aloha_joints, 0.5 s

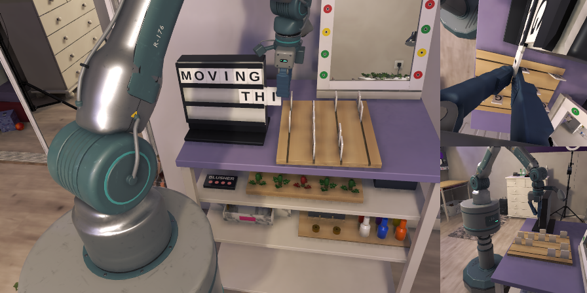R joints 1 36 95 6 51 63, 608 11 152, -2 8 -100, 92 38 1, 3. Torso joints 162. Camera -179 -437 638, 60 54 -58, 61 -79 -11
[0.013, 0.623, 1.656, 0.097, 0.884, 1.103, 0.03, 0.162]

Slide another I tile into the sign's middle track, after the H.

[-0.007, 0.614, 1.673, 0.099, 0.875, 1.121, 0.00, 0.162]
